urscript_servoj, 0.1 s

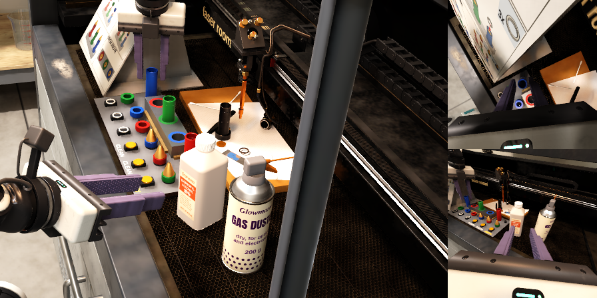R joints 87 66 -104 136 15 -27 -110, 472 -70 141, 64 67 -37, 72 -69 0, 41. L joints 108 69 -109 106 -94 94 -51, 426 416 74, -1 21 -98, 100 5 0, 36. Torso joints 284. Base. Camera 559 -793 726, 2 82 -57, 100 3 8
servoj([1.5243, 1.1489, -1.8164, 2.3746, 0.2591, -0.4677, -1.9259]) # right
rq_move(173) # right
servoj([1.8886, 1.1973, -1.8993, 1.8547, -1.6373, 1.6456, -0.8884]) # left
rq_move(183) # left
set_torso([0.284])
set_base([0.000, 0.000, 0.0000])

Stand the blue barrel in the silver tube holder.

servoj([1.8798, 1.1990, -1.9014, 1.8564, -1.6437, 1.6342, -0.8864]) # left
